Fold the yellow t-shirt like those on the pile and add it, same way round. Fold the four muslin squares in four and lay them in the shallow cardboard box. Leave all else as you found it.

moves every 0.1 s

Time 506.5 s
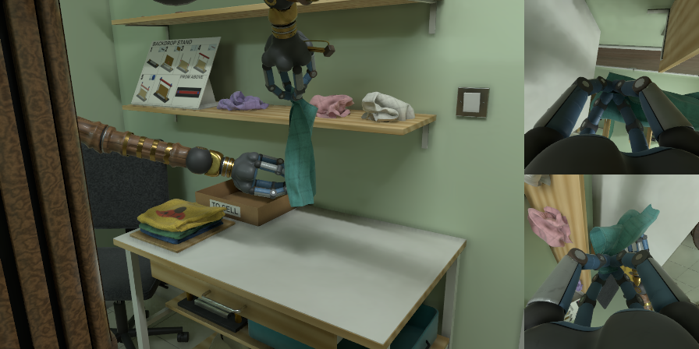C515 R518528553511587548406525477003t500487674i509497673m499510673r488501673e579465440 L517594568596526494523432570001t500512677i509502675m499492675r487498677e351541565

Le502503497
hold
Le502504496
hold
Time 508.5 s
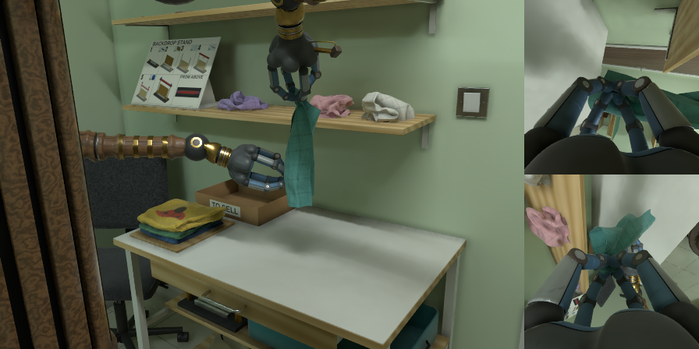C515 R521529550508587549407525472003t500487674i509497673m499510673r488501673e580465435 L513590569593537493532434568001t500512677i509502675m499492675r487498677e347550554

R509503490501495501500 L486483503501502512500
R509504489500495500500 L487482503502502511500
R509504490500495500500 L487483503502502511500
R507505491500495500500 L487482504501502512500
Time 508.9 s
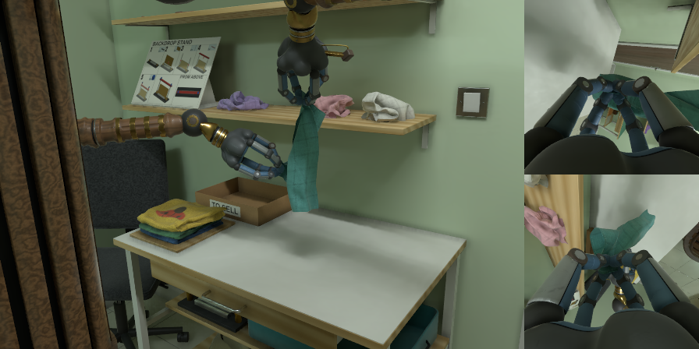C515 R525531546504587550410525465003t500487674i509497673m499510673r488501673e582468426 L507583571584553491545440566001t500512677i509502676m499492674r487498677e344545558

R507506491500495500500 L488481503501502511500
R508506491500495500500 L488480501502503511500
R509507490501494500500t500515491 L488479500503504511500
R509507490501494499500 L488477500504504510500
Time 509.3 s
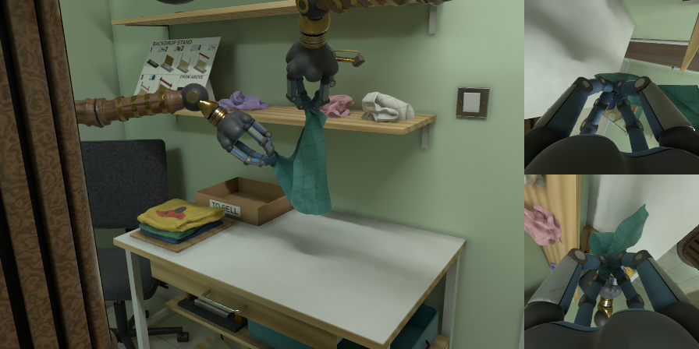C515 R529534542500586551413525457003t500487675i509497673m499510673r488501673e582470418 L501575572574567490557446562001t500512677i509502676m499492674r487498677e345535568

R509508489501494499500m501479485 L487476500505504510500
R508510490501493499500r523499485 L486474501505504510500
R508511490501493499500t500515490 L487474500504504510500
R507510491502494499500 L490474499504504510500
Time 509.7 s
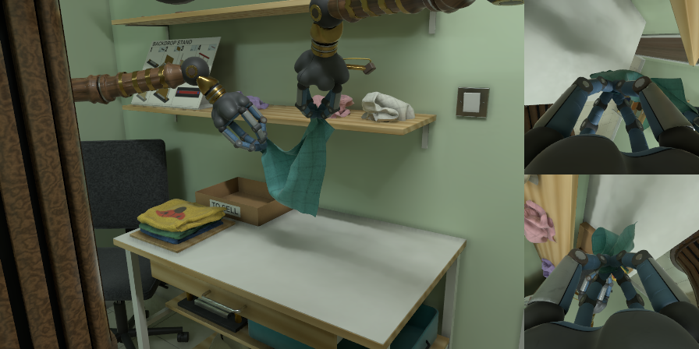C515 R533539539496585552419527449003t500487675i509497673m499510673r488501674e582472410 L495564573562578491568452555001t500512677i509502676m499492674r487498677e347521579

R505510493502494500500m501478485 L492474499505504510500
R503511495501494500500e499504493 L494475497505504509500
R501511496501494499500e499503497 L496476497505506507500
R499510498501494499500i478503485 L497478497506508505500
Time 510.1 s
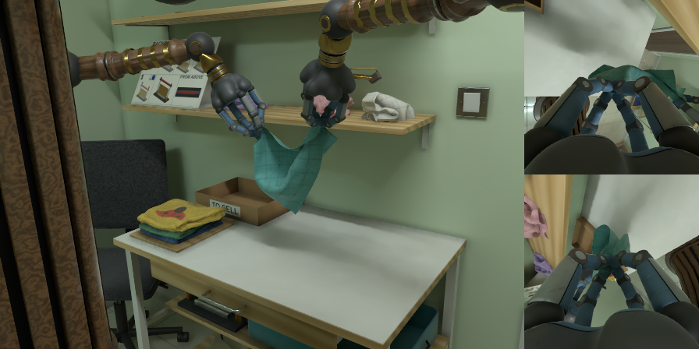C515 R535544537492585553424529442003t500487675i509497673m499509673r488501674e582474405 L493554572551586494578456545001t500512677i510502676m499492674r487498677e353507587

R498510498502494500500 L497478497506508504500
R498511498502495500500r523499484 L497478496506509503500
R499511498502495500500 L498478496506509503500
R499510498501494500500 L498479497506509503500
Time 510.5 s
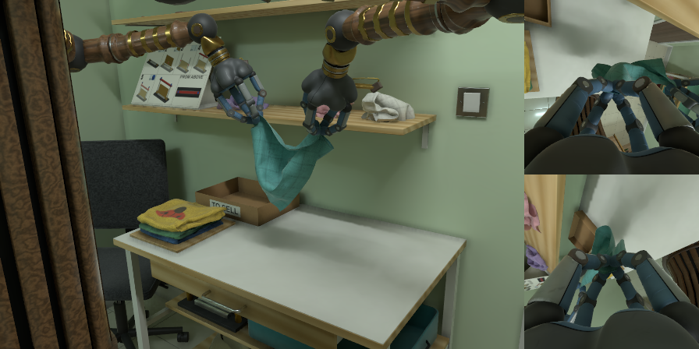C515 R534549537487583554429531436003t500487675i509497673m499510673r488501674e581478402 L492544571546589496585457530001t500512677i510502676m500492674r487498677e357496592

R498511498501494499500 L498480497506509503500
R498511498502495499500 L498481498506509503500
R498509499502496500500 L499484498505508503500
R499507498501497500500 L499487498504506502500
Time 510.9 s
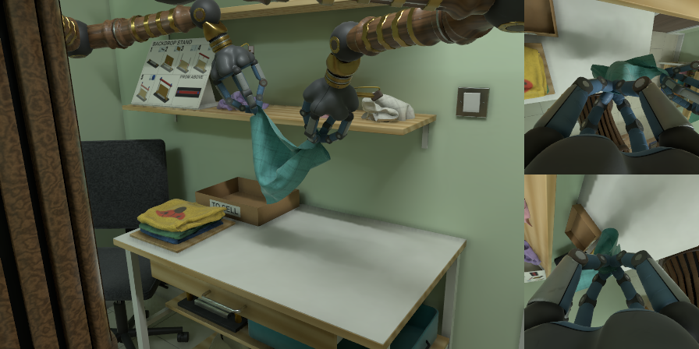C515 R534554536483582555434532432003t500486675i509497673m499510673r488501674e581481401 L491537570541591498590459515000t500512677i510502676m500492674r487498677e361486595

R499505498501497500500 L499490499503504501500
R499502499 L499494499502502501500
hold
hold
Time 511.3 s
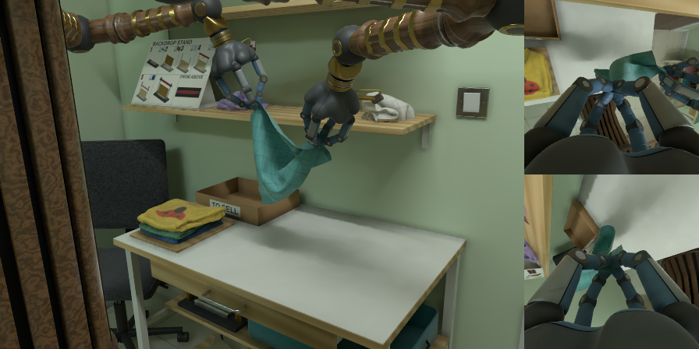C515 R534555536482582555436533431003t500486675i509497673m499510673r488501674e581482400 L491535570540592499591460512000t500512677i510502676m500492674r487498677e362482596

hold
hold
R498499500
L498500500
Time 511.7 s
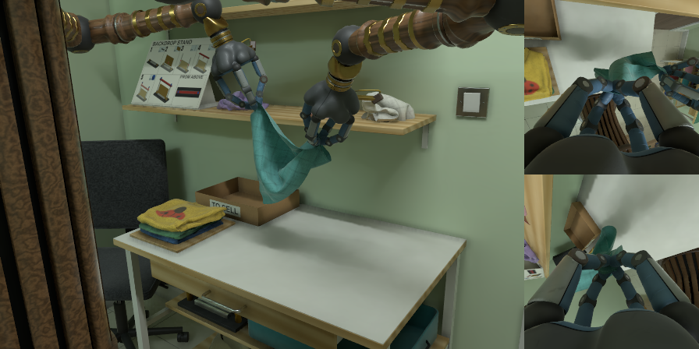C515 R534555536482582555436533431003t500486675i509497673m499510673r488501674e581482400 L491535570540592499591460512000t500512677i510502676m500492674r487498677e362482596

R498499500
hold
hold
hold
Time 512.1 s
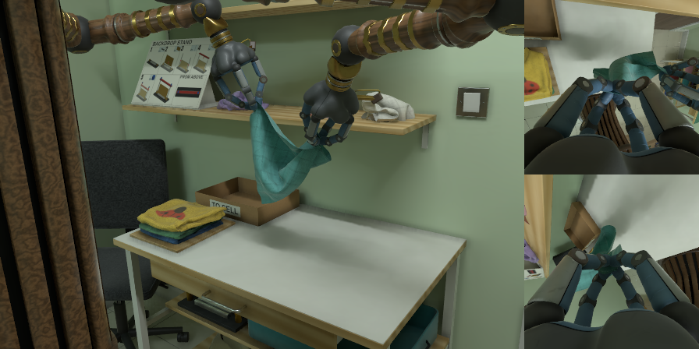C515 R534555536482582555436533431003t500486675i509497673m499510673r488501674e581482400 L491535570540592499591460512000t500512677i510502676m500492674r487498677e362482596

hold
hold
hold
L498499499
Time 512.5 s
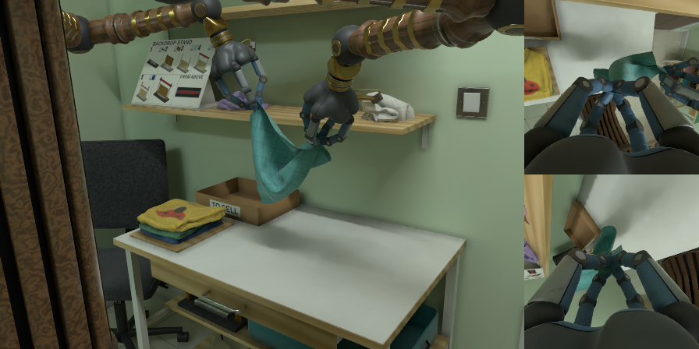C515 R534555536482582555436533431003t500486675i509497673m499510673r488501674e581482400 L491535570540592499591460512000t500512677i510502676m500492674r487498677e362482596

hold
hold
hold
hold
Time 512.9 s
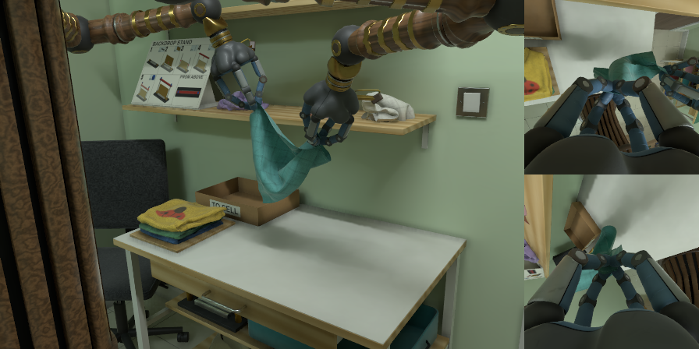C515 R534555536482582555436533431003t500486675i509497673m499510673r488501674e581482400 L491535570540592499591460512000t500512677i510502676m500492674r487498677e362482596

hold
R498500500t500515490i479503485m501479485r522499485 L499499499500501499500
Rt500509495i488503492m501487492r514499492
R497501501t500497501i504503501m501503501r498499501
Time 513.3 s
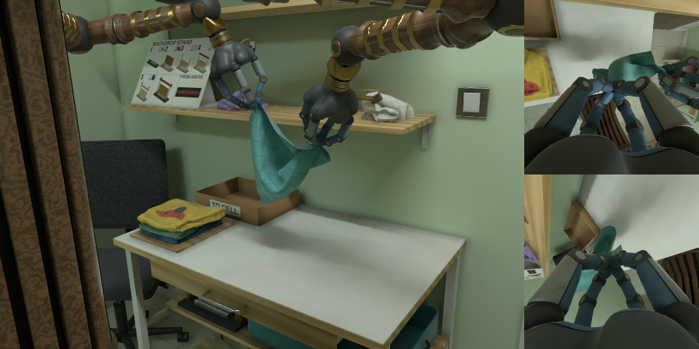C515 R533555536482582555436533431004t500486676i509497674m499510673r488501674e581482400 L491535570541591498591459511000t500512677i510502676m500492674r487498677e362483596

R497501501t500491503i513503505m501513505r489499504 L499498499500501500500
R497501501t500487503i518503505m501518505r483499505 L500497499
Rt500492502i513502504m500513504r489500504 L500497499501501500500
R498500500t500493501i510500502m500510502r491500502 L500497499
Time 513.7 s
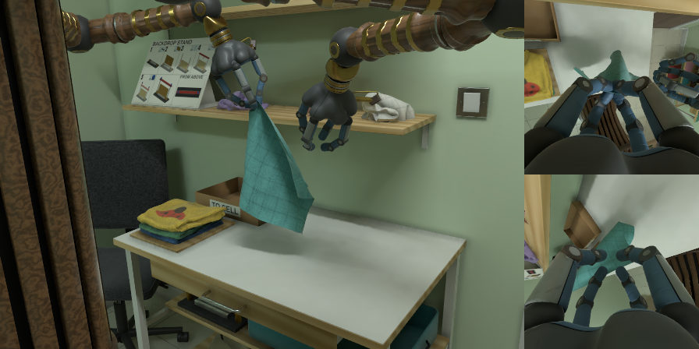C515 R533556537482582555436533431032t500474679i526500679m500526679r474500679e581483401 L491534570541591499591460510000t500512677i510502676m500492674r487498677e362482596

Rt500497500i504500500m500503500r497500500 L500496499500501500500
Rt500495500i505500500m500505500r494500500 L500496498
R498499499t500498500i502500500m500502500r497500500 L500496498500501499500
R498499498500499499500t500496500i504500500m500504500r496500500 L500494498501502499500
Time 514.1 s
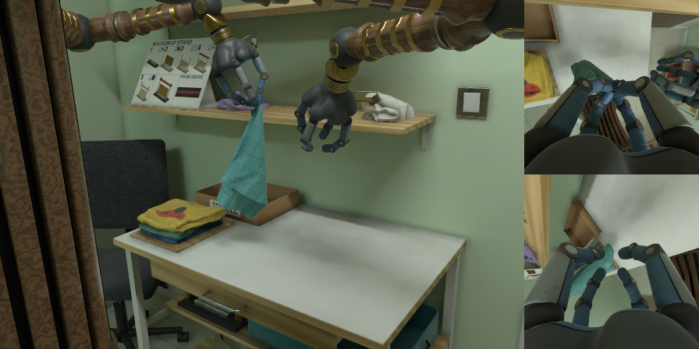C515 R532556537482582555436533431041t500470679i530500679m500531679r469500679e581483401 L492533570541591498591459508000t500512677i510502676m500492674r487498677e363481596

R499498495501498498500r497500500 L501493497501504500500
R501497488503497498500t500497500i503500500m500503500r497500500 L504490495500505500500
R503497482503496498500t500498500i502500500 L506488493500504500500
R504496479503496498500i502500500m500502500 L507487493500504500500
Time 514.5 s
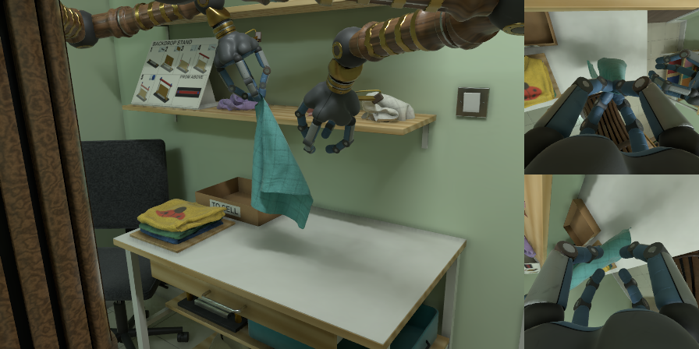C515 R534555532482580557441537429048t500466679i534500679m500534679r466500679e580482395 L494529567541591496591459502000t500512677i510502676m500492674r487498677e365479597

R503496480502497498500r499500500 L507488493500504500500
R502497485502498498500 L505491495501503500500
R501498490501498499500 L502493497
R499498495 L500496499500501499500
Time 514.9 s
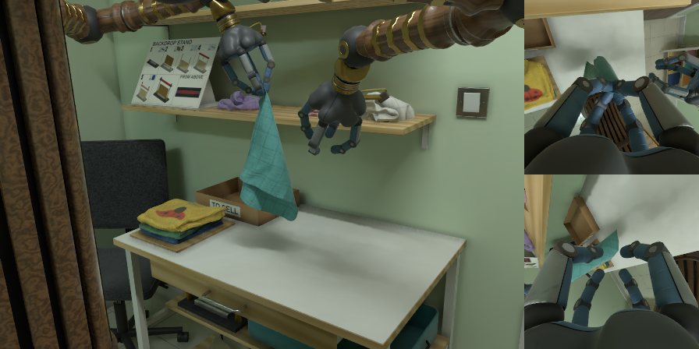C515 R535554526482579558444540428049t500466679i535500679m500535679r466500679e579480387 L497525566541591495591459498000t500512677i510502676m500492674r487498677e369476597

hold
hold
hold
hold
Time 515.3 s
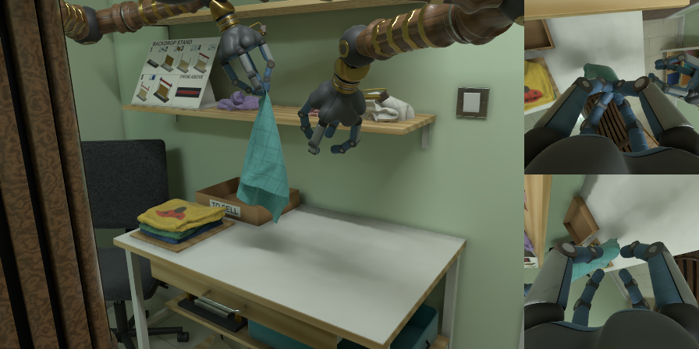C515 R535554526482579558444540428049t500466679i535500679m500535679r466500679e579480387 L497525566541591495591459498000t500512677i510502676m500492674r487498677e369476597

hold
hold
hold
hold
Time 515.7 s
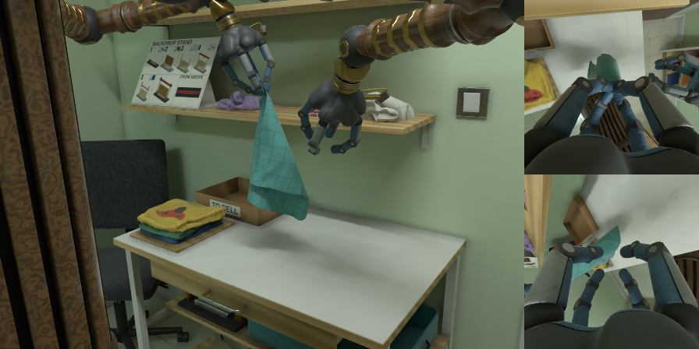C515 R535554526482579558444540428049t500466679i535500679m500535679r466500679e579480387 L497525566541591495591459498000t500512677i510502676m500492674r487498677e369476597

hold
hold
hold
hold
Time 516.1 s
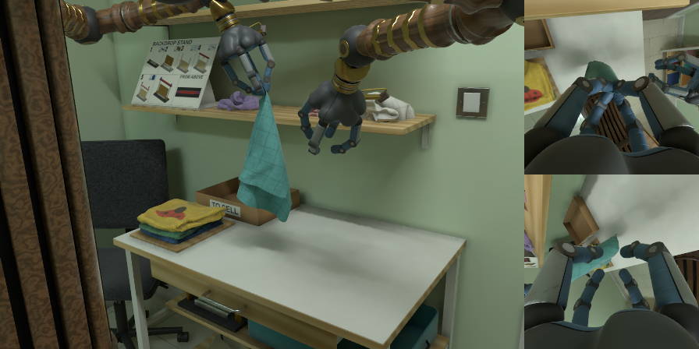C515 R535554526482579558444540428049t500466679i535500679m500535679r466500679e579480387 L497525566541591495591459498000t500512677i510502676m500492674r487498677e369476597

hold
hold
hold
hold
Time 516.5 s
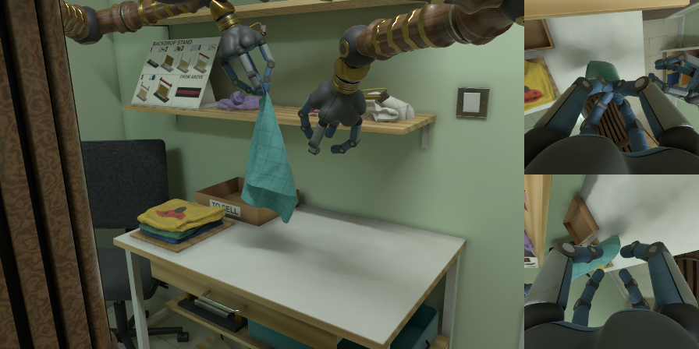C515 R535554526482579558444540428049t500466679i535500679m500535679r466500679e579480387 L497525566541591495591459498000t500512677i510502676m500492674r487498677e369476597

hold
hold
hold
hold
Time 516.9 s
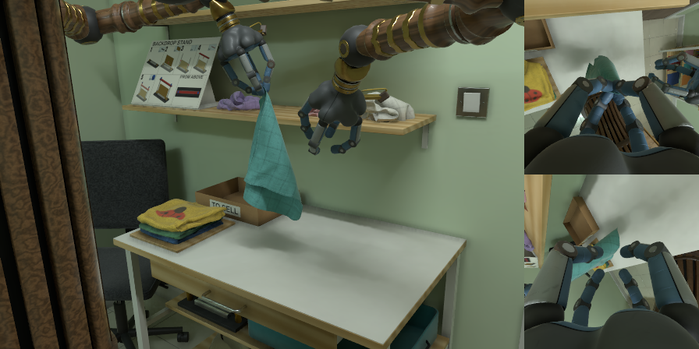C515 R535554526482579558444540428049t500466679i535500679m500535679r466500679e579480387 L497525566541591495591459498000t500512677i510502676m500492674r487498677e369476597

hold
hold
R499499499
hold
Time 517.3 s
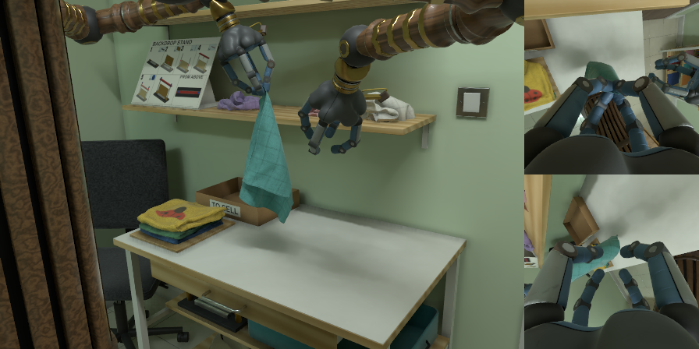C515 R535554526482579558444540428049t500466679i535500679m500535679r466500679e579479386 L497525566541591495591459498000t500512677i510502676m500492674r487498677e369476597

hold
hold
hold
hold
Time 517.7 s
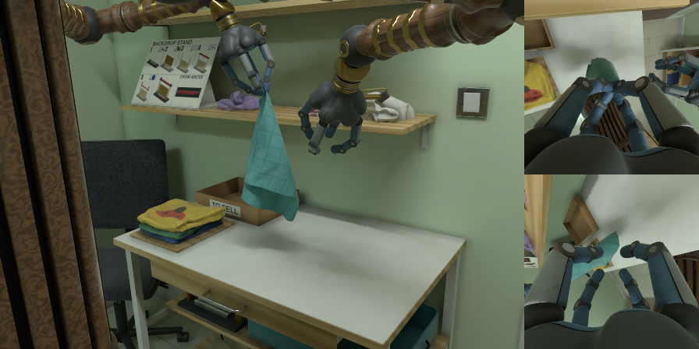C515 R535554526482579558444540428049t500466679i535500679m500535679r466500679e579479386 L497525566541591495591459498000t500512677i510502676m500492674r487498677e369476597

hold
hold
hold
hold
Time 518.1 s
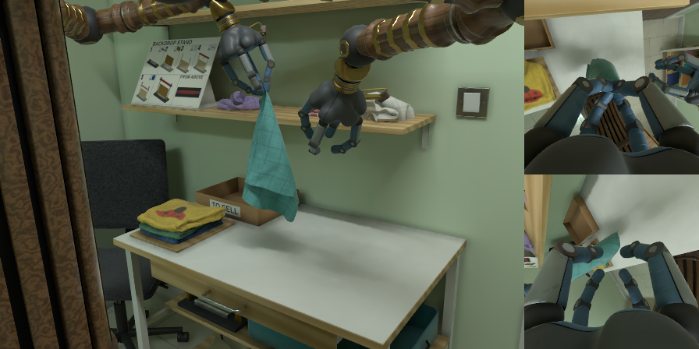C515 R535554526482579558444540428049t500466679i535500679m500535679r466500679e579479386 L497525566541591495591459498000t500512677i510502676m500492674r487498677e369476597

hold
hold
hold
hold
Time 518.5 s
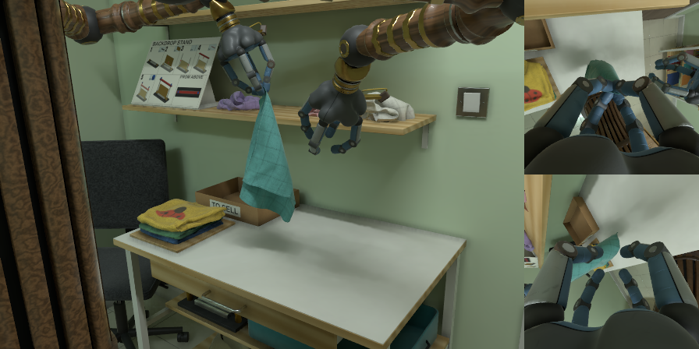C515 R535554526482579558444540428049t500466679i535500679m500535679r466500679e579479386 L497525566541591495591459498000t500512677i510502676m500492674r487498677e369476597

hold
hold
hold
hold
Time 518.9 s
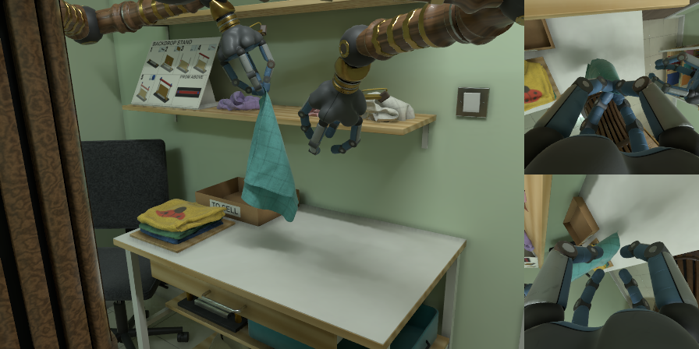C515 R535554526482579558444540428049t500466679i535500679m500535679r466500679e579479386 L497525566541591495591459498000t500512677i510502676m500492674r487498677e369476597

hold
hold
hold
hold
hold
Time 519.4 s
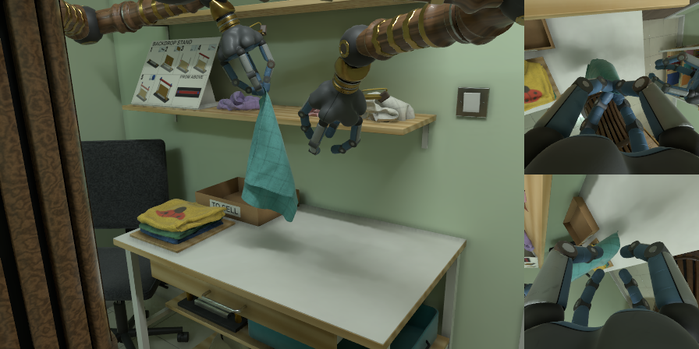C515 R535554526482579558444540428049t500466679i535500679m500535679r466500679e579479386 L497525566541591495591459498000t500512677i510502676m500492674r487498677e369476597

hold
hold
hold
hold
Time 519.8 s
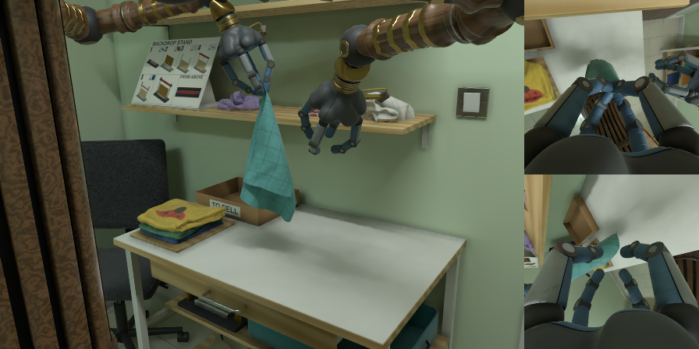C515 R535554526482579558444540428049t500466679i535500679m500535679r466500679e579479386 L497525566541591495591459498000t500512677i510502676m500492674r487498677e369476597

L498499499500497500500
L498499499499494501500
L498500498499490501500
L498500498499487500500
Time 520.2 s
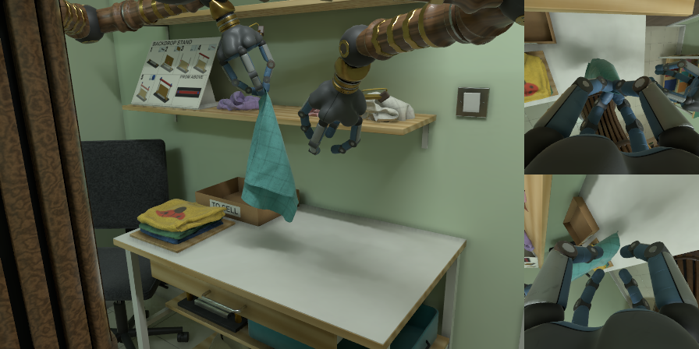C515 R535554526482579558444540428049t500466679i535500679m500535679r466500679e579479386 L497525566541591498591460509000t500512677i510502676m499492674r487498677e369476597

L498499499500487500500
L498499499500487500500
L498499498499486500500
L498499499499486501500
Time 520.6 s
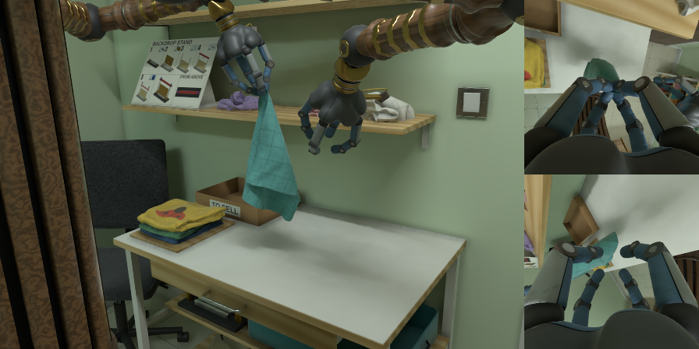C515 R535554526482579558444540428049t500466679i535500679m500535679r466500679e579479386 L496525565540592506587460529000t500512677i510502676m499492674r487498677e371474597

L498499499499487501500m501524482
L498500499499487500500
L497500499499486500500
L497499499499486500500
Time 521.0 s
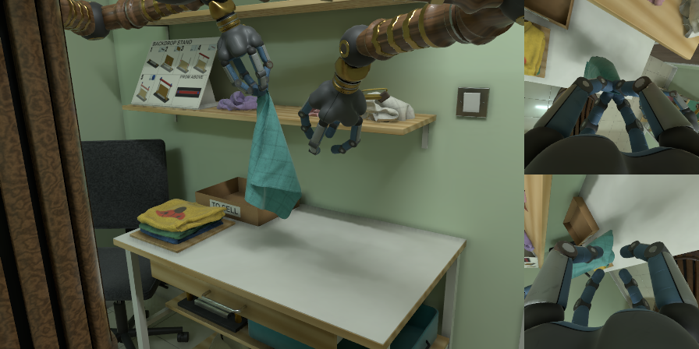C515 R535554526482579558444540428049t500466679i535500679m500535679r466500679e579479386 L496525566537592512579461547000t500512677i510502676m499493674r487498677e374473597

L498499499500487500500
L498499499500487500500
L498499499499486500500
L498499498499486500500
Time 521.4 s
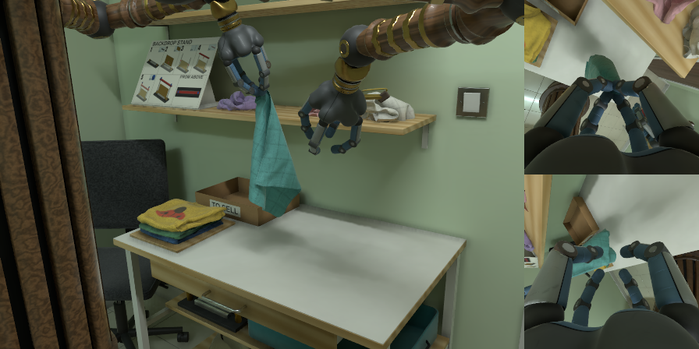C515 R535554526482579558444540428049t500466679i535500679m500535679r466500679e579479386 L496525565534592519567462563000t500512677i510502676m499493674r487498677e378473597

L498499499499487500500
L497499499500487500500
L497499499500486500500
L498500499499486500500
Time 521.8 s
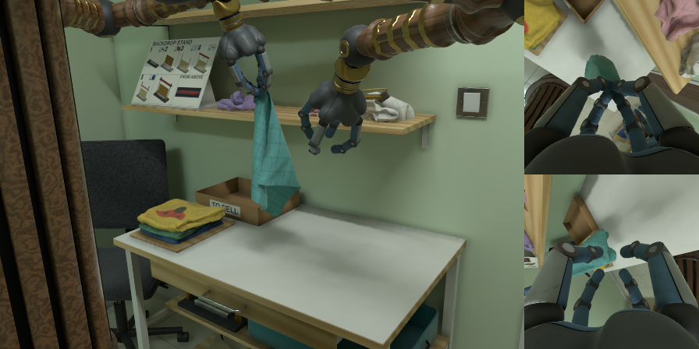C515 R535554526482579558444540428049t500466679i535500679m500535679r466500679e579479386 L495525565530592525552463577000t500512677i510502676m499493674r487498677e383472597

L498500499499487499500
L498499499499487499500
L497499499500486500500
L498499499500486500500
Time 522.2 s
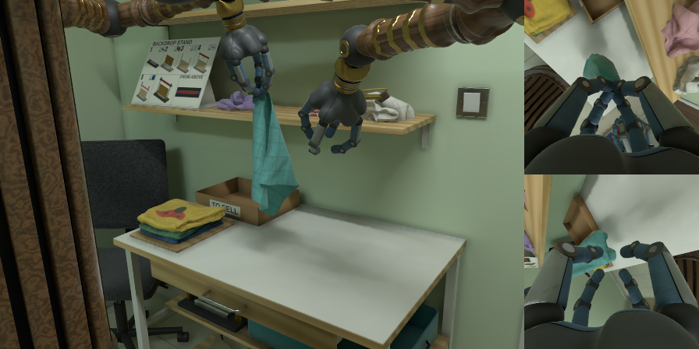C515 R535554526482579558444540428049t500466679i535500679m500535679r466500679e579479386 L495525565525592530535463586000t500512677i510502676m499493674r487498677e387472597

L498499499499486500500
L498499499499486500500
L498499499500487499500e510492499
L498499499500487499500e510482499
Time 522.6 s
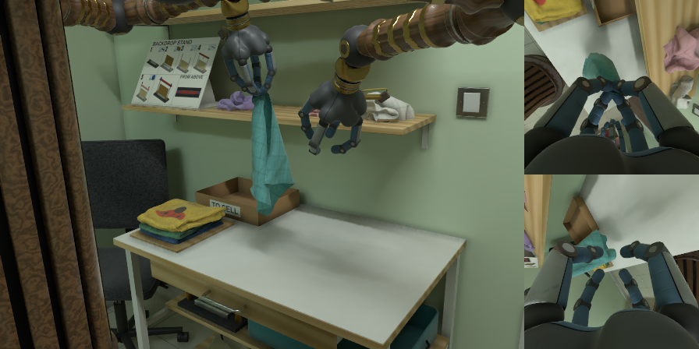C515 R535554526482579558444540428049t500466679i535500679m500535679r466500679e579479386 L494525565519592533516464592000t500512677i510502676m499493674r487498677e392471596

L497499500499487499500e508484499
L498499499499487499500e510486498
L498500499499486500500e510481498
Re501499502 L498499500500486500500
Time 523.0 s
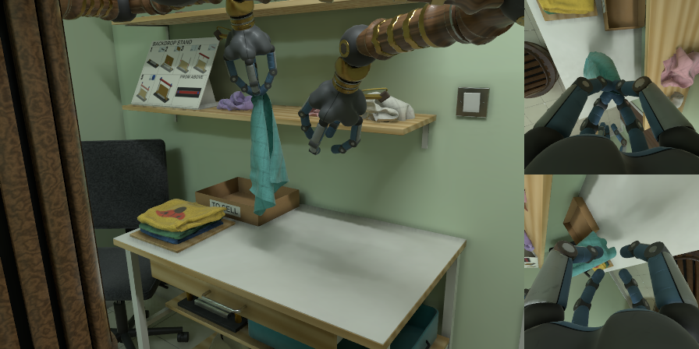C515 R535554525482579558444540428049t500466679i535500679m500535679r465500679e579480386 L494526565512593536495465593000t500512677i510502676m499493674r487498677e396462596

L498499499500488499500
R498499500 L498499499499490499500e507493498
L497500500499492500500e505485498
L497499500500495500500e504485498
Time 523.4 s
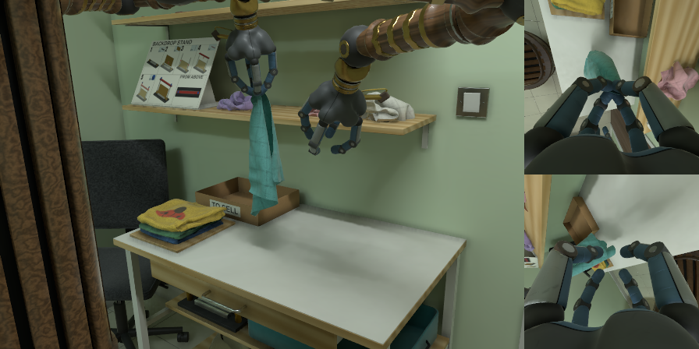C515 R535554526482579558444540428049t500466679i535500679m500535679r465500679e579479387 L494525565508593537482465592000t500512677i510502676m499493674r487498677e399457595

L498499499e502493499
L498499500500499500500
L498499500
hold
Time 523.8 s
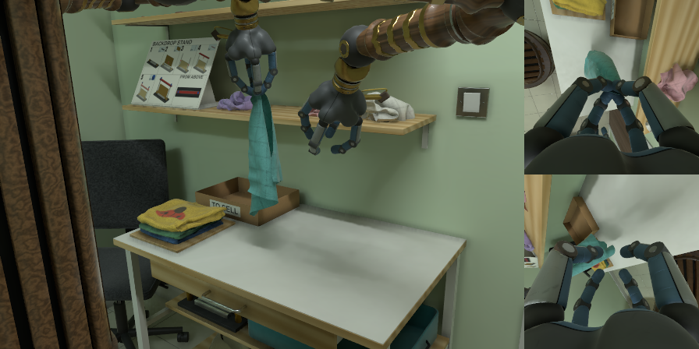C515 R535554526482579558444540428049t500466679i535500679m500535679r465500679e579479387 L493525565507593537480465592000t500512677i510502676m499493674r487498677e400455594

hold
hold
hold
hold
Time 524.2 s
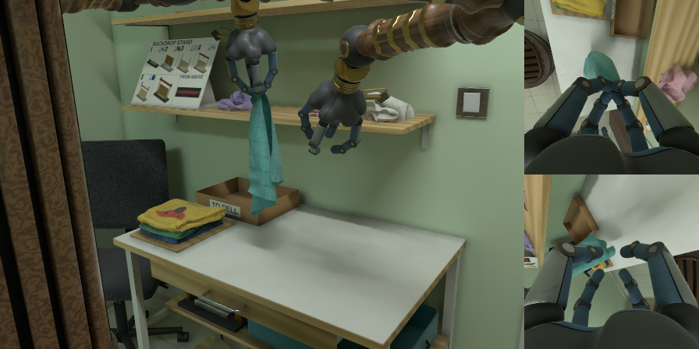C515 R535554526482579558444540428049t500466679i535500679m500535679r465500679e579479387 L494525565507593537480465592000t500512677i510502676m499493674r487498677e400455594

hold
hold
hold
hold
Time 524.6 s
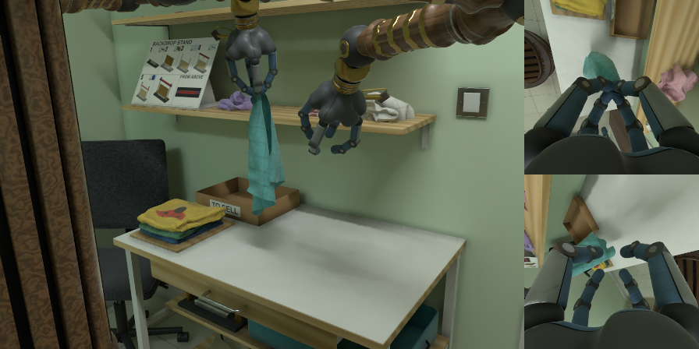C515 R535554526482579558444540428049t500466679i535500679m500535679r465500679e579479386 L494525565507593537480465592000t500512677i510502676m499493674r487498677e400455594

hold
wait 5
R494503500502501500500
R488507500505501500500
R482510500507502500500t500503499i495500498m500496498r505500498
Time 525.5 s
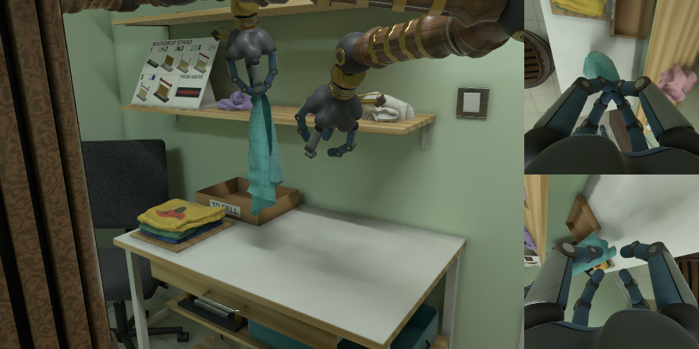C515 R532556526482576562443543430049t500466679i534500679m500535679r466500679e577484385 L494525565507593537480465592000t500512677i510502676m499493674r487498677e400455594

R478512501509503500500t500501500i499500500m500499500r501500500
R477514502510503500500t500502499i497500499m500497499r504500499
R477514504510502500500t500500501i501500501m500501501r499500501
R478514505509502500500t500501500i498500500m500499500r502500500
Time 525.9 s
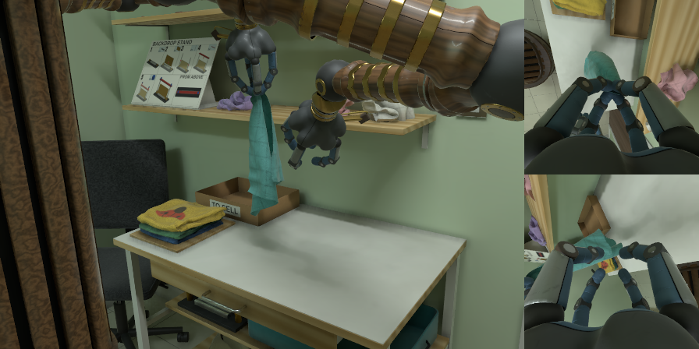C515 R523562527484566573440552440045t500468678i532500678m500533678r468500678e570505379 L493525565507593537480465592000t500512677i510502676m499493674r487498677e400455594

R478514507509503500500t500504499i494500498m500494498r506500498
R478514508508504500500t500501500i499500500m499500500r501500500
R479514508507504501500t500502499i497500499m500497499r503500499
R479513509507504501500t500499501i502500502m500502502r497500502
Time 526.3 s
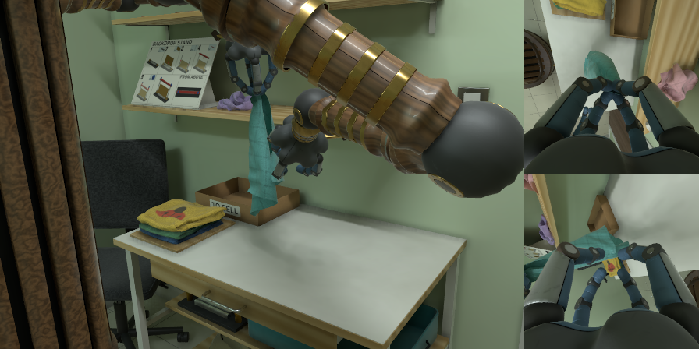C515 R514568531488557581436558450040t500470678i529500677m500530677r471500678e557526375 L493525565507593537480465592000t500512677i510502676m499493674r487498677e400455594

R479513510507505500500t500501500i499500500m500499500r501500500e462546499
R479513510506505500500t500499501i501500501m500501501r498500501e459544500
R480513510506504501500t500501500i497500499m500498499r503500499
R482512510506504500500t500499501i501500501m500500501r499500501
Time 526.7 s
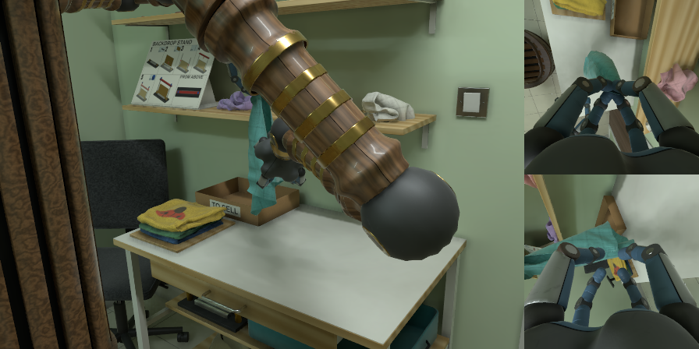C515 R506574536493548587433562460040t500470678i529500678m500530678r471500678e540544374 L493525565507593537480465592000t500512677i510502676m499493674r487498677e400455594

R484510510505504500500t500501501i500500501m500499501r500500501
R487507507504503501500t500502499i497500499m500497499r503500499
R491505504t500501500i501500500m500499500r499500500
R495502502501501500500i501500500r499500500
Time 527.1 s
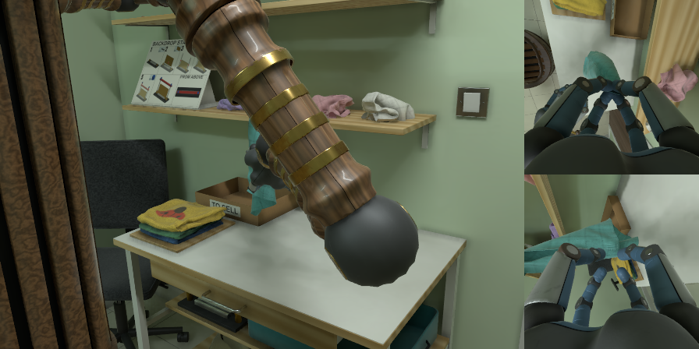C515 R501577539496544590431563466038t500471679i529500678m500529678r471500678e529553375 L493525565507593537480465592000t500512677i510502676m499493674r487498677e400455594

Rm500501501
hold
hold
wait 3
R500496501500499500500
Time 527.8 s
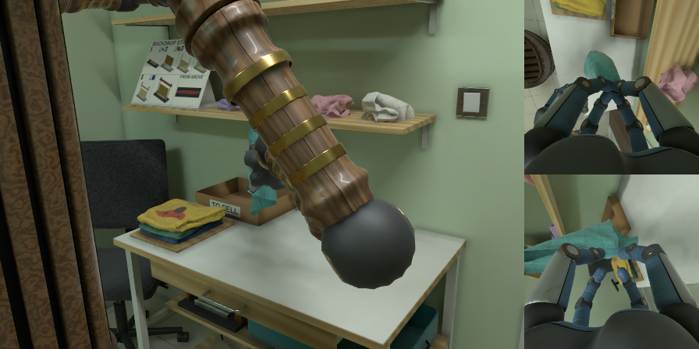C515 R501577539496544590431564466039t500471679i530500679m500530679r471500679e528553375 L493525565507593537480465592000t500512677i510502676m499493674r487498677e400455594

R502492503501498500500
R505488505501497500500e516493508
R507485506500496500500e520490510
R507483507501496500500e523487511
